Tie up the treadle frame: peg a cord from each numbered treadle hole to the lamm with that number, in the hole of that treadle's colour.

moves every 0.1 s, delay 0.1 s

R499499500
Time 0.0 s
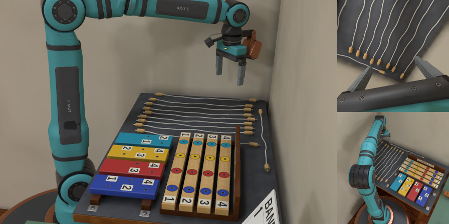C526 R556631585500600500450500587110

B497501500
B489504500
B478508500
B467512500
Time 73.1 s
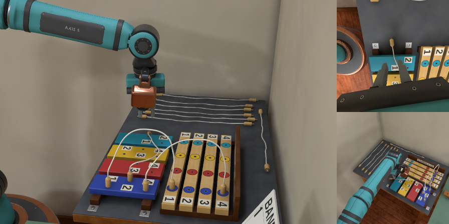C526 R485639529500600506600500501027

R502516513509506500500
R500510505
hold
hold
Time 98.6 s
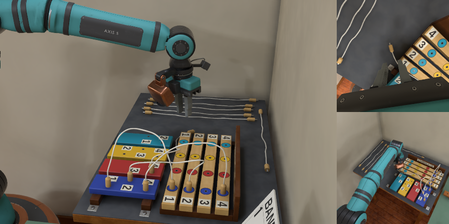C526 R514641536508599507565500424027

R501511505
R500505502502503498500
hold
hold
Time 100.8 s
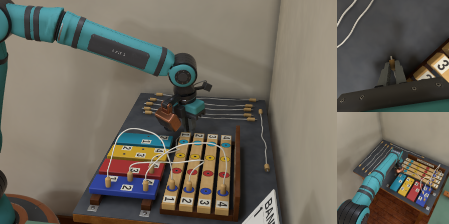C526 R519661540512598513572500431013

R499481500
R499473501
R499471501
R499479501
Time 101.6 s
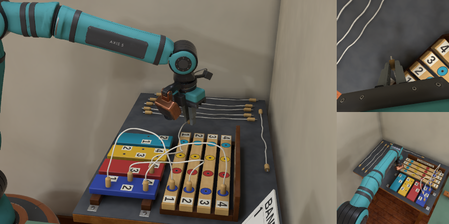C526 R519651540512598513572500431013

R499487498498498502500
R500475493495495504500
R503464485491492507500
R505462477488490509500
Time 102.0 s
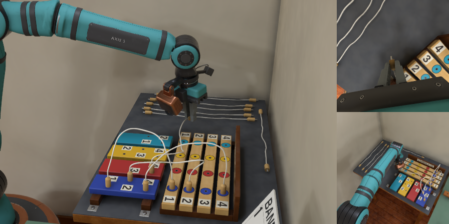C526 R520646539509599510575500434013

R508466469486488511500
R508471464485487511500
R509478459485487510500
R510485457484487509500
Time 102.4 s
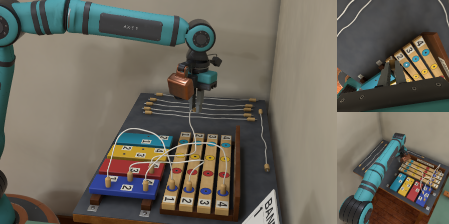C526 R523633526495599491585500447013

R511491454483487509500
R512495452483487509500
R512497451482487508500
R512498450482487507500
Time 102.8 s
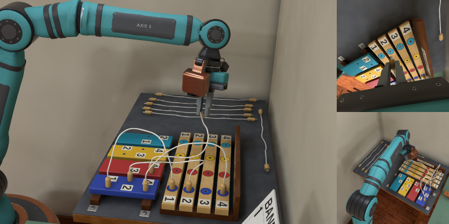C526 R527631509487595470592501461013

R512499451482487505500
R512499450482487505500
R512499450481487504500
R512500450481487504500
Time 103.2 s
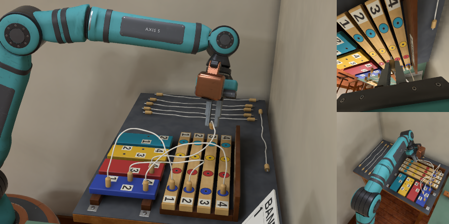C526 R532631491487585449597500476013

R512503451481486503500
R512506452481486502500
R509515457482487501500
R507525463484489500500
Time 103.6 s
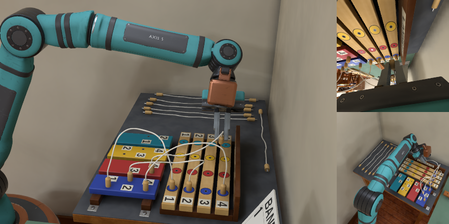C526 R536633474494571430600500492013

R504530474488491500500
R501528484492494500500
R499518493495496500500
hold
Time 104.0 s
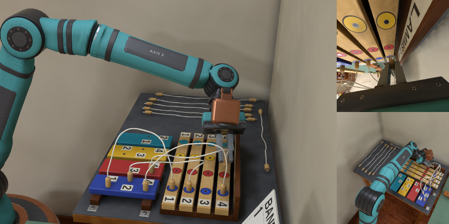C526 R538643467500562421600500501013

hold
hold
hold
hold
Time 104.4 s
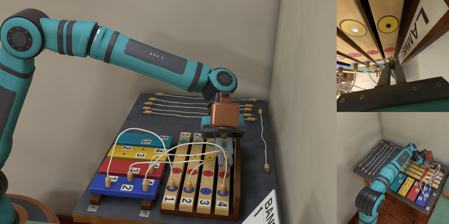C526 R538644467501561421600500501013

R499503501
R498508502
R498510502
R498509501
R499506500
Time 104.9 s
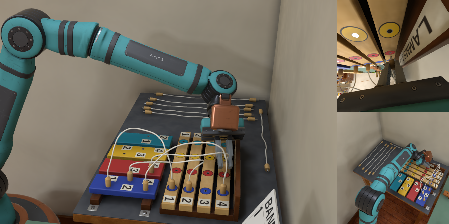C526 R537647467501561421600500501013

R499504499
R499502500
R499503501
R499503503
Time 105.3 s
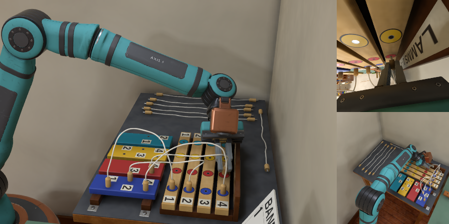C526 R537648467501561421600500501013

R499503503
R499502504
R499502505
R499502506
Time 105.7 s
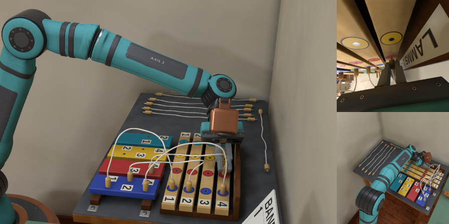C526 R537649467501560420600500501013

R499502506
R499502507
hold
hold
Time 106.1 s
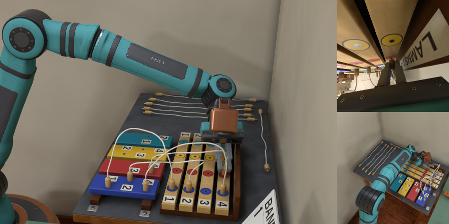C526 R537649468501560420600500501013

R499501502
R499501501
hold
hold
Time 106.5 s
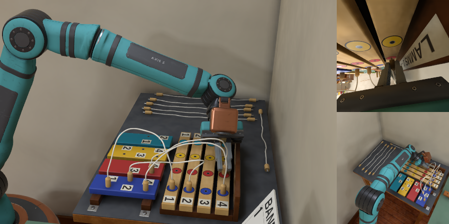C526 R537649469501560420600500501013

R499501501
R499501500
R499504500
R499507500
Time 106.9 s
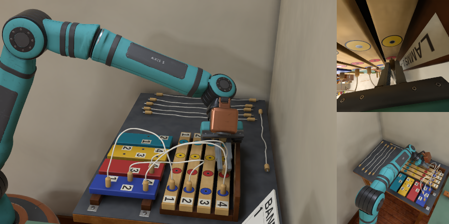C526 R537649468501560420600500501013

R499510500
R499512500
R499512500
hold
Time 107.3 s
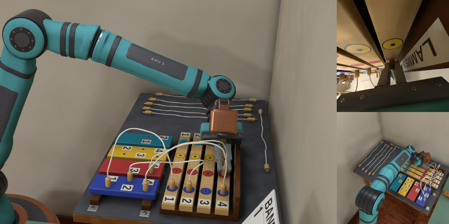C526 R537650469501560420600500501013

hold
R499502500
R499497500
R499496500
hold
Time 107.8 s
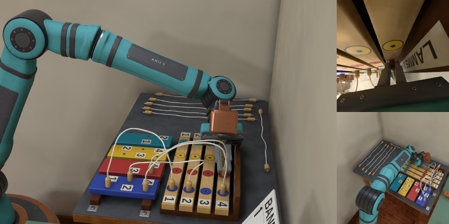C526 R537650469501560420600501501013

R499496500501500499500
hold
hold
R499496500500500499510
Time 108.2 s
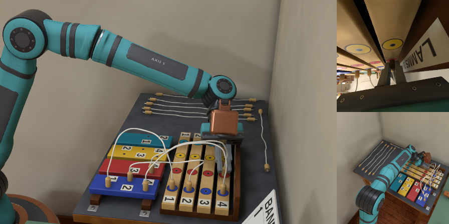C526 R537650468501561421600500501013

R499496500500500499508
hold
hold
R499497502
R499487507501498500500
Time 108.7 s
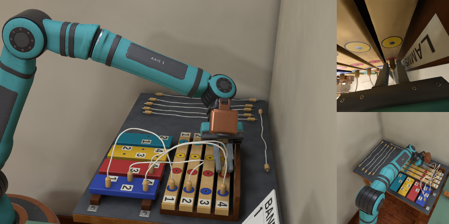C526 R538650468501561421600500501021

R498476515503496500500
R493467526506492501500
R487466536510488501500
R482472543512484502500
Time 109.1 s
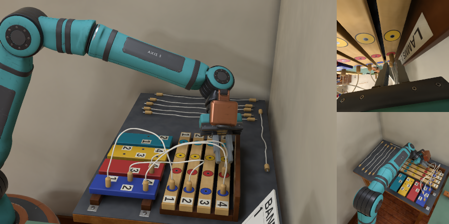C526 R537642475505565424600500507021

R479479546513483502506
R478488548514482503500
R477493549514483503500
R476496550514482504500
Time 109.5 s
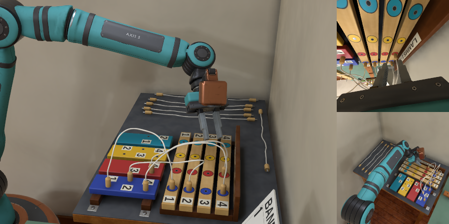C526 R531636489516575436597501525027

R476498550513482505500
R476499550513482506500
R476499551513482507500
R476499551513483508500
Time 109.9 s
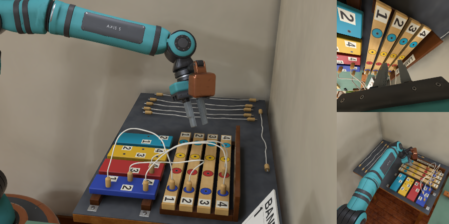C526 R522635509525586456587500549027

R475499551512482508500
R476499551511482509500
R475499551511482509500
R476500551511483510500
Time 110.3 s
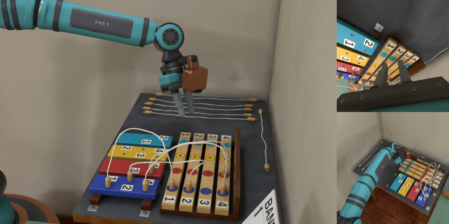C526 R513635527523594474574500567027

R475500550510483511500
R475499550509482511500
R475500551508482512500
R475500551508482512500
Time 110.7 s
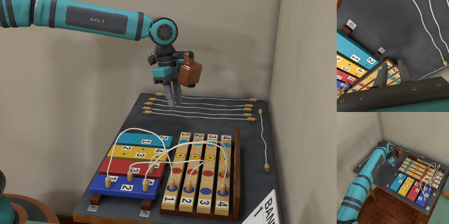C526 R505635545515598489558500581027

R476501551508483513500
R476502550507483513500
R476505549506482514500
R477510547505482514500
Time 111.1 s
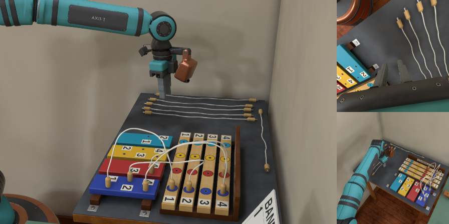C526 R498635561503600498542500591027

R479516543504483513500
R484521532503487511500
R489523521502490508500
R494516510501494505500
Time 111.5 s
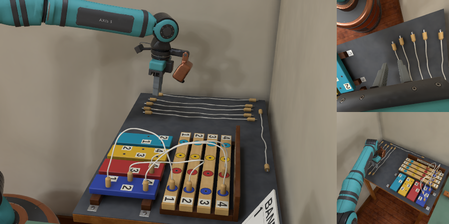C526 R490642577486599502520500598027

hold
hold
hold
R499499500
hold
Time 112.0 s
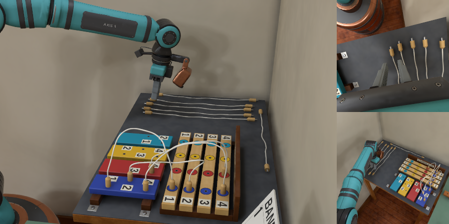C526 R490645579483599502516500599027

R497503500
R494511501
R490520502
R487527502500499500500
R488528501
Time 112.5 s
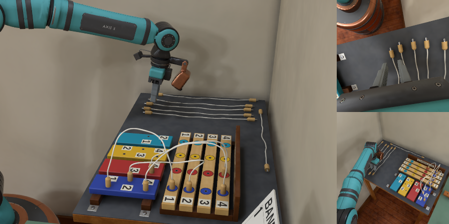C526 R488648580483599502516500599027

R490526501
R494521501
R497516501
R499510500
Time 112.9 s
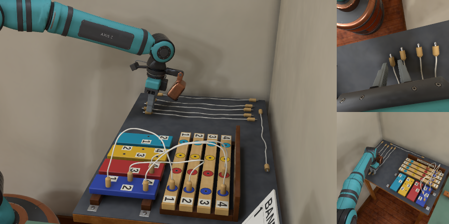C526 R485659580483599502515500599027

hold
R499500499
hold
R499499500501500500473
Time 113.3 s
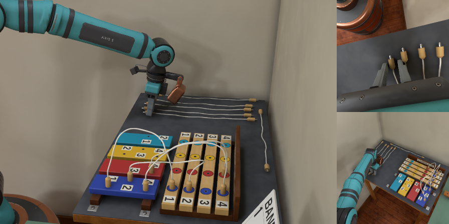C526 R485661580483599502516500599027

hold
hold
hold
R499494500
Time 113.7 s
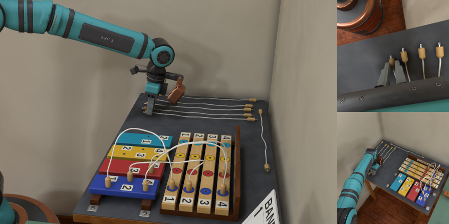C526 R485661580483598503516500599013

R499485500
R499476500
R499471500
R499476500
